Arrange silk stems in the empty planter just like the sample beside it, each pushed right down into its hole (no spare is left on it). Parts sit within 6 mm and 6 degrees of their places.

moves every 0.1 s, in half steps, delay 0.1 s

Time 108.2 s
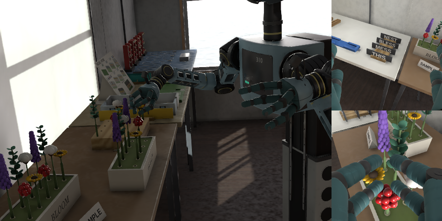C519 R462633658450541423416500555007t519488631i519511631m481512631r481488631e555631733 L547589497405523480476487596112t519566631i519434631m481434631r481566631e625644534

R500528496t500504500m500496500r500504500
R499526491t500504500i500495500m500501500r500502500
R499532491m500501500r500499500
R497540495t500504500
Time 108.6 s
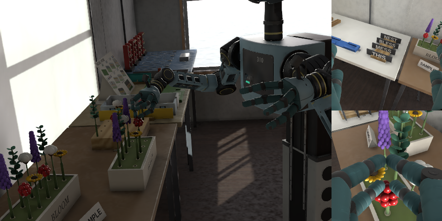C519 R462636657450540423416500555000t519492631i519506631m481512631r481490631e556632732 L548589497405523480476487596112t519566631i519434631m481434631r481566631e625644534

R495544499t500503499i500494497m500494498r500506498
R494546501t500502499i500495498m500492498r500508498
R497546502i500495497r500510497
R498544501
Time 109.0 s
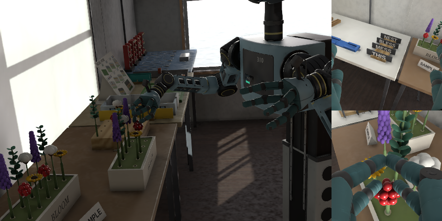C519 R462642656450540423416500555000t519493631i519506631m481516632r481486632e557634731 L548589497405523480476487596112t519566631i519434631m481434631r481566631e625644534

R498534501
Rt500502499i500496498
hold
hold
